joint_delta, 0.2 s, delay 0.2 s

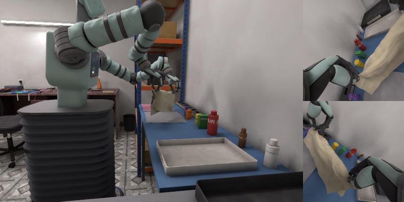R joints 110 42 -93 127 108 -115 173, 410 -65 211, 0 0 -100, 90 -44 0, 0, tips 13 36 103, 19 46 105, 4 47 104. L joints 58 36 -32 98 84 -94 37, 551 82 182, 0 0 -100, -72 70 0, 0, tips 13 -37 103, 18 -47 105, 4 -47 104. Torso joints 243. Base. Camera 278 -865 308, 14 97 -19, 99 -14 1

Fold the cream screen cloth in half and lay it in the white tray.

R500501500500500500499500t501508497i499492497m500498499 L500500500499500500500501t500492497i499507497m500501500 B500500497
